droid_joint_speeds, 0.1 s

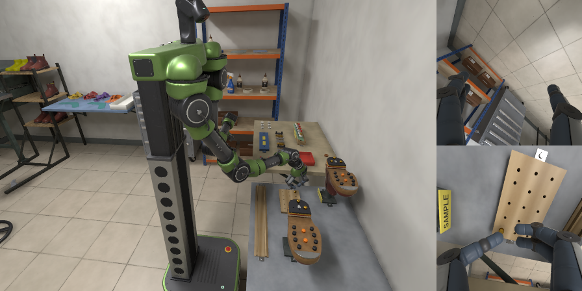R joints -40 24 64 -15 -52 -156, 546 149 842, -2 -1 -100, -93 -37 2, 17, tips 0 -17 130, 12 16 130, -12 17 131. L joints 79 -14 117 -28 -108 -33, 83 565 884, -2 48 -88, -70 -63 -33, 126, tips 0 75 145, 12 -74 147, -12 -74 147. Torso joints 698. Base. Camera 306 -954 1703, -16 86 -48, 99 16 -3

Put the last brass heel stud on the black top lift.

[-0.06, 0.30, -0.79, 0.07, 0.56, -0.25, 0.86, 0.000, 0.000, 0.000, 0.000, 0.000, 0.000, 0.000, 0.000, 0.000, 0.00, 0.00, 0.01, 0.00, 0.00, 0.00, 0.00, 0.000, 0.000, 0.000, 0.000, 0.000, 0.000, 0.000, 0.000, 0.000, 0.000, 0.000, 0.000, 0.00]
